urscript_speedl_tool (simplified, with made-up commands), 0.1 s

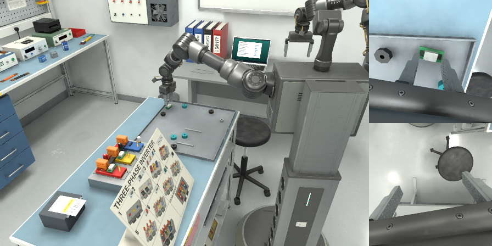R 590 581 1521, 0 100 0, -99 0 11, 110. L -123 878 1568, -1 100 -1, 53 1 85, 40. Base. Camera 928, -2 55 83, 100 3 0

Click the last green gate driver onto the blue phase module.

right: speedl(in_tool([0.000, 0.000, 0.000, 0.00, 0.00, 0.00]), a=5)
right: rq_move(0)
left: speedl(in_tool([0.001, 0.004, 0.056, 0.01, -0.01, -0.03]), a=5)
left: rq_move(162)
set_base([0.000, 0.000, 0.00])
